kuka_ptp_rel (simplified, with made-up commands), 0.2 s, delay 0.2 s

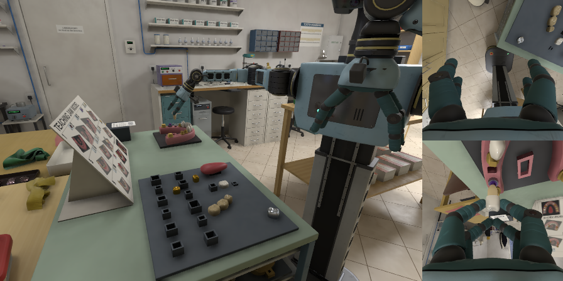R joints 91 131 -91 92 -92 53 93, 231 -762 138, 45 -39 -80, 66 75 0, 18, tips 19 -16 131, 19 18 131, -19 7 128, -19 -7 127. L joints 98 34 -66 106 -74 115 -13, 398 105 280, 0 0 -100, 0 -100 0, 112, tips 19 66 131, 19 -66 131, -19 -66 131, -19 66 131. Torso joints 711. Base. Camera 868 197 418, -64 -67 -37, -72 69 0

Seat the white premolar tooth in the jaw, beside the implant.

R: PTP_REL {A1 0.17, A2 0.15, A3 -1.17, A4 0.12, A5 -0.17, A6 -1.03, A7 0.02}
R: GRIP(3.4)
